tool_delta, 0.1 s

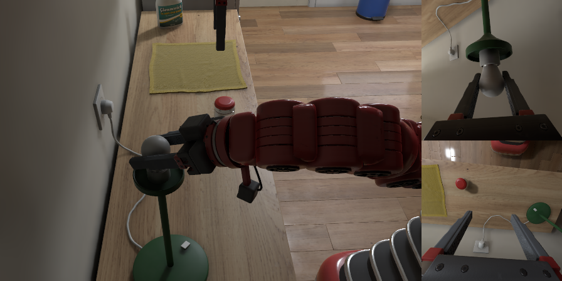R 18 415 777, 0 100 0, 5 0 -100, 80. L -97 438 444, -79 48 38, -44 -1 -90, 43. Camera 785, 0 68 73, 100 0 0

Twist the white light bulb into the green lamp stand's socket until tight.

R498500501500500500500 L509498506514501508490
